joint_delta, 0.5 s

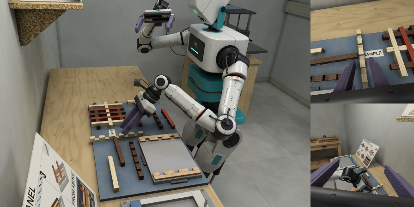R joints 72 15 -31 126 -113 77 33, 395 86 435, 38 89 -23, 90 -42 -12, 128. L joints 30 45 -27 119 -147 89 41, 544 284 59, 61 3 -79, 5 -100 0, 38. Torso joints 362. Base. Camera 686 1284 706, -23 -86 -46, -97 23 6

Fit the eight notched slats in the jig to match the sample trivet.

L478494487472476456496500 B500500500
